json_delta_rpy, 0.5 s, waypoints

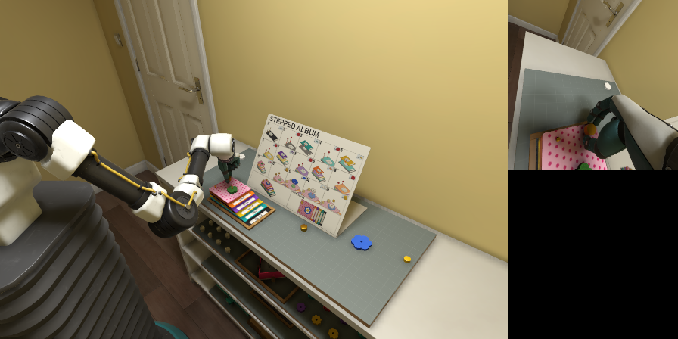R 475 -410 886, -1 -1 -100, 99 15 -1, 26, tips 15 27 124, 24 67 126, 6 67 125, -10 40 66, -22 39 60. Base. Camera -468 -675 1558, 82 14 -56, 11 -99 -8

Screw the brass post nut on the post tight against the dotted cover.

{"arm": {"position": {"x": 0.8, "y": -0.5, "z": 0.1}, "rotation": {"roll": 0.5, "pitch": -0.2, "yaw": 52.4}, "thumb": {"thumb_x": -0.1, "thumb_y": 0.1, "thumb_z": 0.0}, "index": {"index_x": -0.1, "index_y": -0.2, "index_z": -0.8}, "middle": {"middle_x": 0.0, "middle_y": 0.1, "middle_z": 0.0}, "ring": {"ring_x": 0.0, "ring_y": 0.0, "ring_z": 0.3}, "little": {"little_x": 0.2, "little_y": 0.0, "little_z": 0.1}}, "base": {"forward": -0.2, "left": -0.1, "turn_left": 0.0}}
